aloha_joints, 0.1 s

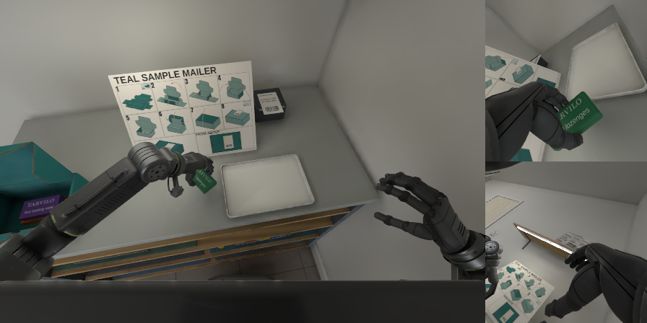R joints -49 13 45 138 138 -62 -80, 266 -252 284, 61 67 -43, 33 28 90, 71, tips 12 -3 104, 18 80 105, 3 81 105, -11 81 102, -23 81 89. L joints 18 44 -41 117 44 -61 2, 429 125 77, 0 -1 -100, -69 73 0, 47, tips 12 -9 104, 18 -68 105, 4 -69 105, -10 -69 102, -23 -64 91. Torso joints 850. Base. Head 0 57. Camera 121 0 647, 54 0 -84, 0 -100 0
[0.308, 0.763, -0.712, 2.051, 0.769, -1.062, 0.033, 0.59, 0.012, -0.009, 0.104, 0.018, -0.068, 0.105, 0.004, -0.069, 0.105, -0.010, -0.069, 0.102, -0.023, -0.064, 0.091, -0.847, 0.234, 0.783, 2.401, 2.400, -1.077, -1.405, 0.88, 0.012, -0.003, 0.104, 0.018, 0.080, 0.105, 0.003, 0.081, 0.105, -0.011, 0.081, 0.102, -0.023, 0.081, 0.089, 0.850, 0.000, 0.000, 0.000, -0.001, 1.000]

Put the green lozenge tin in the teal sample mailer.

[0.083, 0.996, -0.558, 2.186, 0.735, -0.946, 0.203, 0.40, 0.013, -0.025, 0.102, 0.018, -0.060, 0.105, 0.004, -0.063, 0.104, -0.011, -0.066, 0.101, -0.023, -0.065, 0.092, -0.848, 0.233, 0.783, 2.401, 2.400, -1.077, -1.405, 0.88, 0.012, -0.003, 0.104, 0.018, 0.080, 0.105, 0.003, 0.081, 0.105, -0.010, 0.081, 0.102, -0.023, 0.081, 0.089, 0.850, 0.000, 0.000, 0.000, 0.000, 1.000]
